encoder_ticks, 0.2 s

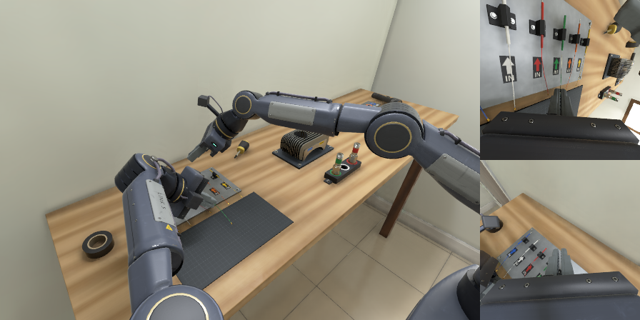R joints -25 76 -13 24 16 47 -32, 762 126 97, 50 50 -71, 70 -71 0, 4. L joints 31 70 66 52 143 -79 12, 635 158 31, 0 -69 -72, 0 -72 69, 1. Torso joints 442. Camera 209 420 499, 63 -54 -56, -64 -77 1
1765,2909,1903,2323,2228,2587,1680,4,2405,2850,2804,2637,3678,1146,2180,1,442

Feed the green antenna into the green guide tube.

1765,2909,1903,2323,2228,2587,1680,7,2405,2850,2804,2636,3678,1146,2179,4,442
